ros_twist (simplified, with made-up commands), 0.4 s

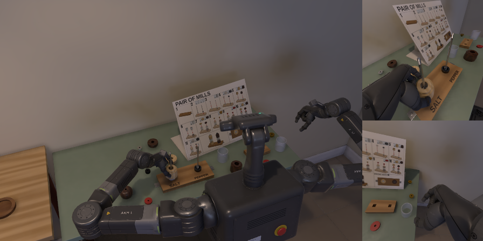R 370 -471 176, 12 37 -92, 95 -30 0, 30, tips 14 15 124, 15 78 125, 6 43 74, -10 40 66, -21 39 59. L 420 159 76, -23 -42 -88, -88 48 0, 32, tips 14 -16 124, 15 -80 125, 7 -45 62, -10 -43 56, -22 -42 51. Base. Camera -531 452 1164, 73 -27 -63, -36 -93 -2

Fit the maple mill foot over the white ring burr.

right_twist: {linear: {x: 0.000, y: 0.000, z: 0.000}, angular: {x: 0.00, y: 0.00, z: 0.00}}
right_gripper: {position: 0.030}
right_thumb: {thumb_x: 0.000, thumb_y: 0.000, thumb_z: 0.000}
right_index: {index_x: 0.000, index_y: 0.000, index_z: 0.000}
right_middle: {middle_x: 0.000, middle_y: 0.000, middle_z: 0.000}
right_ring: {ring_x: 0.000, ring_y: 0.000, ring_z: 0.000}
right_little: {little_x: 0.000, little_y: 0.000, little_z: 0.000}
left_twist: {linear: {x: 0.000, y: 0.001, z: -0.007}, angular: {x: 0.00, y: 0.00, z: 0.00}}
left_gripper: {position: 0.016}
left_thumb: {thumb_x: 0.000, thumb_y: 0.000, thumb_z: 0.000}
left_index: {index_x: 0.000, index_y: 0.000, index_z: 0.000}
left_middle: {middle_x: 0.000, middle_y: 0.000, middle_z: 0.000}
left_ring: {ring_x: 0.000, ring_y: 0.000, ring_z: 0.000}
left_little: {little_x: 0.000, little_y: 0.000, little_z: 0.000}
cmd_vel: {linear: {x: 0.000, y: 0.000}, angular: {z: 0.000}}
